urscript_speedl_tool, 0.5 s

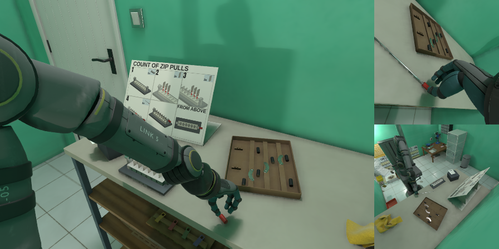R 63 467 406, 1 100 -2, 89 0 46, 16, tips 13 25 104, 18 54 105, 4 54 105. Base. Camera 507, -3 48 88, 100 5 0

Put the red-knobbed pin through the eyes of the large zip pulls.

speedl(in_tool([0.002, 0.001, 0.023, -0.01, 0.00, 0.01]), a=5)
rq_move(203)
set_thumb([0.000, 0.000, 0.000])
set_index([0.000, 0.000, 0.000])
set_middle([0.000, 0.000, 0.000])
set_base([0.000, 0.000, 0.000])
